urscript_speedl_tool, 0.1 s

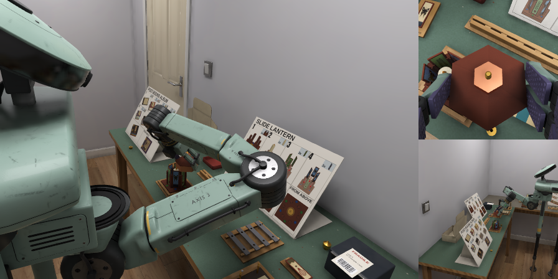R -54 459 872, 31 79 53, 87 0 -50, 75. Base. Camera 1438, 2 39 92, 100 -6 0

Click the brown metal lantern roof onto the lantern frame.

speedl(in_tool([0.036, -0.143, 0.061, 0.00, 0.00, 0.00]), a=5)
rq_move(120)
set_base([0.000, 0.000, 0.00])
